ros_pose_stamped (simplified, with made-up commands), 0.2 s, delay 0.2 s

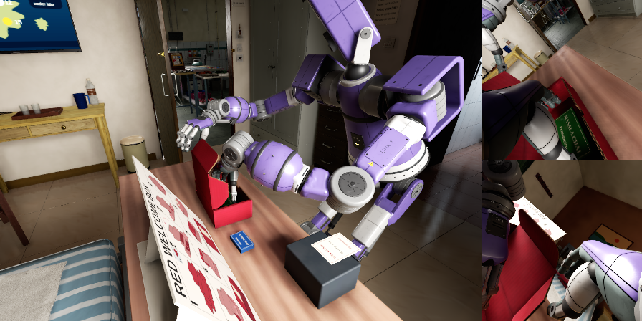R 599 -211 936, 51 27 -82, 61 56 56, 53, tips 15 13 124, 21 81 125, 4 81 125, -13 82 122. L 519 -93 816, 9 0 -100, 1 100 0, 96, tips 15 13 122, 21 -106 124, 4 -107 125, -13 -107 121. Base. Camera 762 561 1254, -37 -82 -43, -91 42 -2
right_pose: {position: {x: 0.5988, y: -0.2109, z: 0.9360}, orientation: {x: 0.401, y: 0.865, z: 0.240, w: 0.182}}
right_gripper: {position: 0.0532}
right_thumb: {thumb_x: 0.0145, thumb_y: 0.0127, thumb_z: 0.1245}
right_index: {index_x: 0.0209, index_y: 0.0809, index_z: 0.1252}
right_middle: {middle_x: 0.0040, middle_y: 0.0810, middle_z: 0.1251}
right_ring: {ring_x: -0.0126, ring_y: 0.0817, ring_z: 0.1215}
left_pose: {position: {x: 0.5191, y: -0.0932, z: 0.8158}, orientation: {x: 0.003, y: 0.999, z: -0.001, w: 0.043}}
left_gripper: {position: 0.0960}
left_thumb: {thumb_x: 0.0153, thumb_y: 0.0127, thumb_z: 0.1224}
left_index: {index_x: 0.0208, index_y: -0.1062, index_z: 0.1240}
left_middle: {middle_x: 0.0040, middle_y: -0.1066, middle_z: 0.1250}
left_ring: {ring_x: -0.0127, ring_y: -0.1070, ring_z: 0.1211}
base: {forward: 0.0000, left: 0.0000, turn_left: 0.000}

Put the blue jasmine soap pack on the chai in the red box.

right_gripper: {position: 0.0533}
right_thumb: {thumb_x: 0.0146, thumb_y: 0.0127, thumb_z: 0.1245}
right_index: {index_x: 0.0206, index_y: 0.0810, index_z: 0.1252}
right_middle: {middle_x: 0.0040, middle_y: 0.0811, middle_z: 0.1251}
right_ring: {ring_x: -0.0126, ring_y: 0.0822, ring_z: 0.1215}
left_pose: {position: {x: 0.5192, y: -0.0934, z: 0.8597}, orientation: {x: 0.003, y: 0.999, z: -0.001, w: 0.043}}
left_thumb: {thumb_x: 0.0154, thumb_y: 0.0129, thumb_z: 0.1223}
left_index: {index_x: 0.0208, index_y: -0.1059, index_z: 0.1232}
left_middle: {middle_x: 0.0041, middle_y: -0.1062, middle_z: 0.1248}
left_ring: {ring_x: -0.0126, ring_y: -0.1065, ring_z: 0.1215}
base: {forward: 0.0000, left: 0.0001, turn_left: 0.000}
